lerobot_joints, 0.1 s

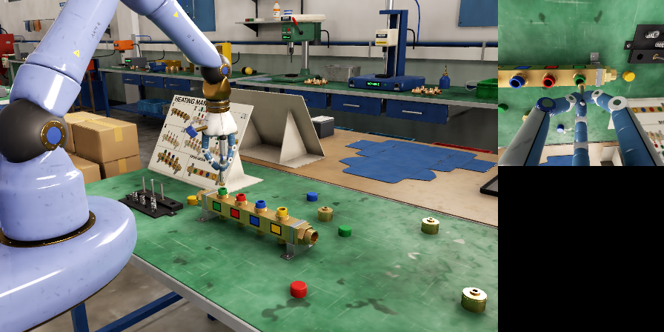R joints -17 34 -13 101 14 43 -63, 543 75 161, 6 5 -100, 51 86 8, 2, tips 0 -7 146, 10 6 146, -8 4 146. Torso joints 589. Base. Camera -203 -758 506, 68 67 -30, 69 -72 -3
{"j1.pos": -17.3, "j2.pos": 33.7, "j3.pos": -12.9, "j4.pos": 101.2, "j5.pos": 14.4, "j6.pos": 42.7, "j7.pos": -63.0, "grip.pos": 2, "thumb_x.pos": 0.0, "thumb_y.pos": -7.2, "thumb_z.pos": 145.9, "index_x.pos": 10.0, "index_y.pos": 5.6, "index_z.pos": 145.7, "middle_x.pos": -7.6, "middle_y.pos": 4.4, "middle_z.pos": 145.9, "t1.pos": 588.8, "forward.pos": 0.0, "left.pos": 0.0, "turn_left.pos": 0.0}

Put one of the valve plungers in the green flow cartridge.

{"j1.pos": -17.7, "j2.pos": 34.6, "j3.pos": -13.3, "j4.pos": 100.6, "j5.pos": 13.7, "j6.pos": 43.3, "j7.pos": -62.4, "grip.pos": 0, "thumb_x.pos": 1.0, "thumb_y.pos": 1.8, "thumb_z.pos": 140.9, "index_x.pos": -3.2, "index_y.pos": -1.8, "index_z.pos": 138.4, "middle_x.pos": 5.3, "middle_y.pos": -1.7, "middle_z.pos": 138.2, "t1.pos": 588.9, "forward.pos": -0.1, "left.pos": 0.1, "turn_left.pos": 0.0}
